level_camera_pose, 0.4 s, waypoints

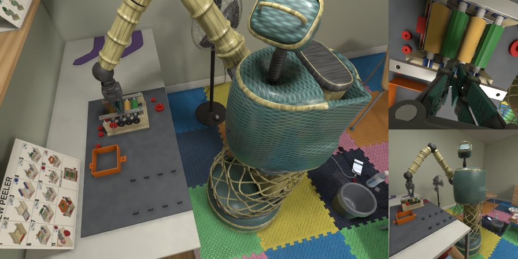R -409 844 762, 0 100 -1, 97 0 25, 7. Base. Camera 1012, -3 81 59, 100 4 0
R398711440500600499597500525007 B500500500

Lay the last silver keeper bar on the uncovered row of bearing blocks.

R398713440501600500597500523000
